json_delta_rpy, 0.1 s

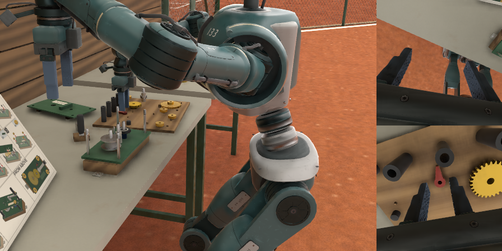R 439 -391 42, 0 -1 -100, -16 -99 1, 31. L 416 322 317, 0 0 -100, 0 -100 0, 80. Base. Camera 118 1154 559, 5 -93 -35, -100 -6 2

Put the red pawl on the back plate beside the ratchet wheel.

{"right": {"position": {"x": -0.6, "y": 0.0, "z": -4.8}}}
